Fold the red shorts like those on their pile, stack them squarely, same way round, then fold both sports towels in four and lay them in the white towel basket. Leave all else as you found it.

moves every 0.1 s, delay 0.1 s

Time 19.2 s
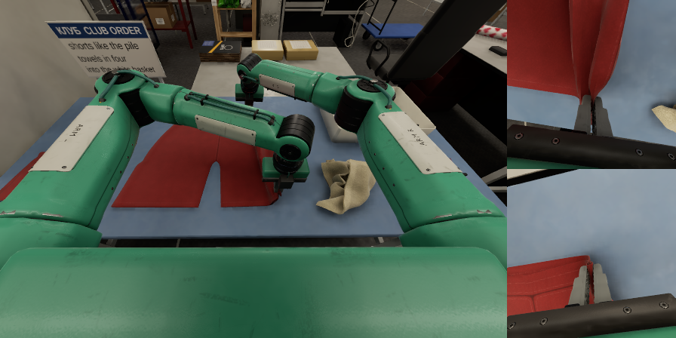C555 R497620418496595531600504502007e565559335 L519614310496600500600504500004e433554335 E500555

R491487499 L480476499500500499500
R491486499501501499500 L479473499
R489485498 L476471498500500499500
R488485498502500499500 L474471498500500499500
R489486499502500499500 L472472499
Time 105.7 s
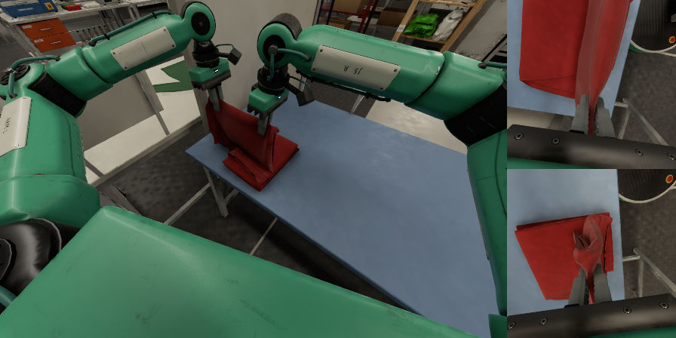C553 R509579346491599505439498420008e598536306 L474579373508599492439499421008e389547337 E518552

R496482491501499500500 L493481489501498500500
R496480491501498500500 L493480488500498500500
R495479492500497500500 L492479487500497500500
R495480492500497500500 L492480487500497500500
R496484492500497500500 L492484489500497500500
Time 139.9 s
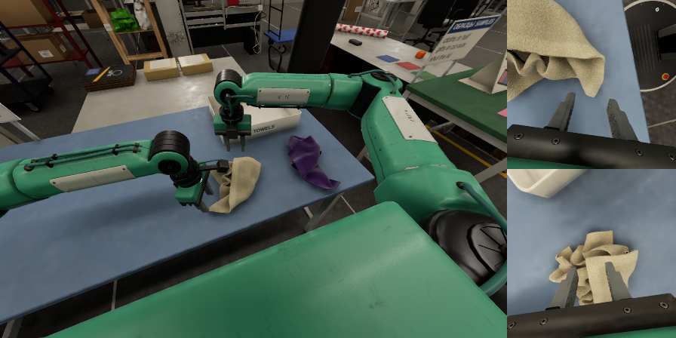C552 R487608356500600500600500499040e579557354 L467618309513599498491500400047e370566283 E480552

hold
hold
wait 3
L500500500
hold
hold
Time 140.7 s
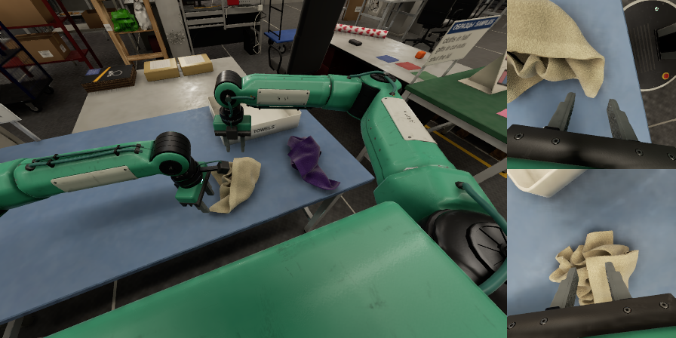C553 R486609356500600500600500499040e579557354 L468619309514599498489500401047e371566283 E480552

L500499499
hold
R500500499501499500500
R500503499
R500505499500499500500
R500507499500498500500
R500509499500498500500
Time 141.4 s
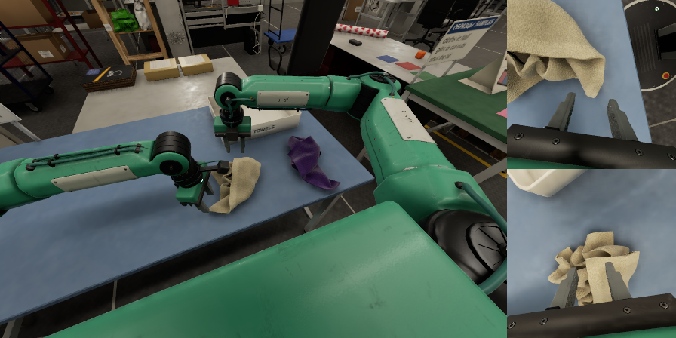C552 R486610356500600500600500500040e579558354 L467619309513599498489500401047e371566283 E480552

R500511499500497500500
R500512499500497500500
R500513499500497500500
R500514499500497500500
R500513498501497500500
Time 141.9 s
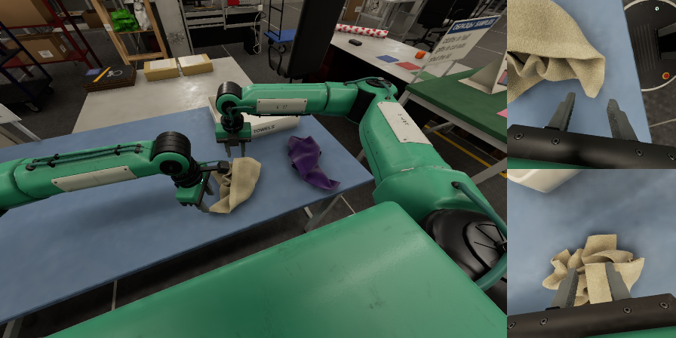C553 R486617356500600500600500506040e579561353 L467619309513599498489500401047e371566283 E480552

R500511498
R500509499500498500500
R500508499500498500500
R500506499
R500504499500499500500
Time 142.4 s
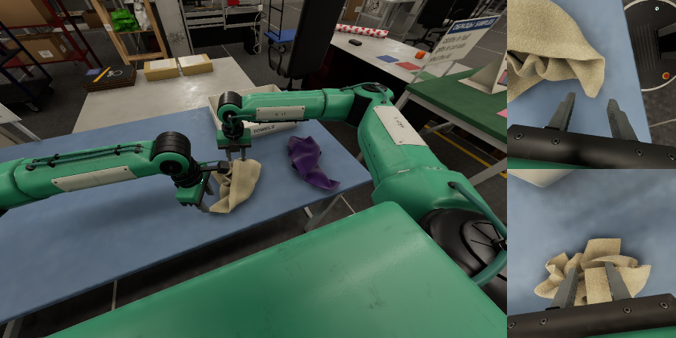C553 R486623356500600500600500510040e578564353 L467619309513599498489500401047e371566283 E480552

hold
hold
hold
R500499499500500500494 L501503499501499500500
R500499499500500500490 L501506499501497501500
R500500499 L501508498500496501500
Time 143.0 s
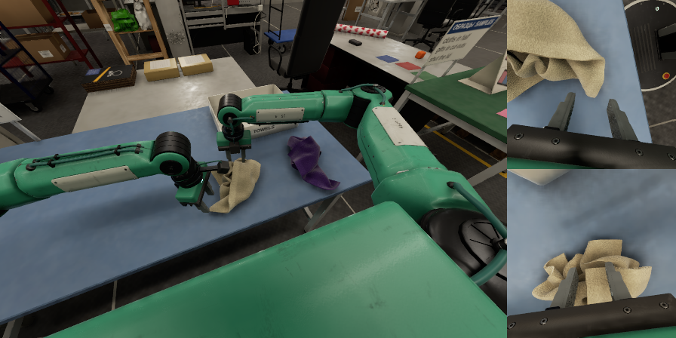C553 R486624356500600500599500511037e578565353 L468620309514599499490500401047e371566283 E480552

R501500500500500500495 L501508499500496501500
L502508499500496502500
R500500500500501500496 L502507499500496502500
R500500499 L501507498500497501500
R500500499500500501495 L500506499501497501500
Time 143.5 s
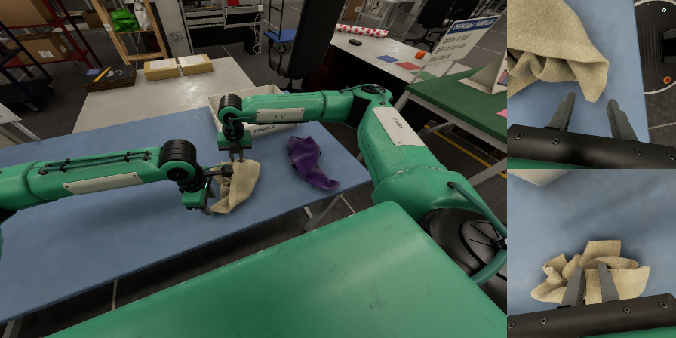C553 R486624356500600500599500510021e578565353 L468624309511599500497500400047e372569284 E480552

L500506499501497501500
R501499500501500500495 L501505499500497501500
L501505499500497501500
R500500499500500500497 L500505499500498501500
R500500499 L500505499
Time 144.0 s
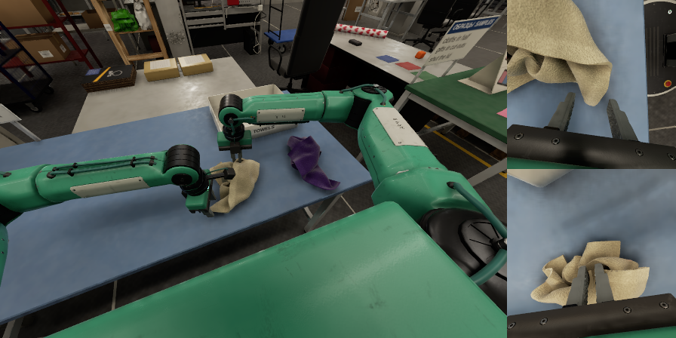C553 R487624356500600501599500510011e579565353 L468627309509600501502501400047e373570285 E480552

R500499500500500500497 L500505500500499501500
R501499500 L501504500500498501500
L501504499
L500503499500498500500
L500503499
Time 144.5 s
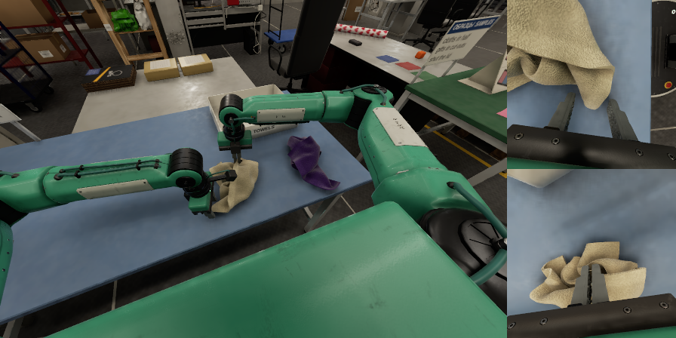C553 R487625356500600500599500510003e579565353 L469630309508600501505500400047e374572285 E480552

R500499500500500500490
hold
hold
hold
L500500499
L500501499
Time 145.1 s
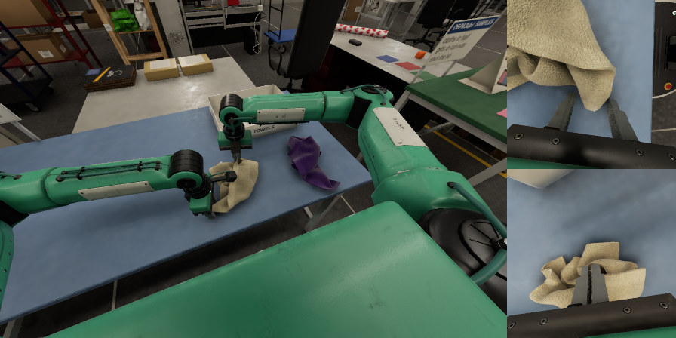C553 R487625357500600500599500510003e579565353 L469631309508600501506500400047e374573285 E480552

L500501499
L500501499
L500502499
hold
L500501500
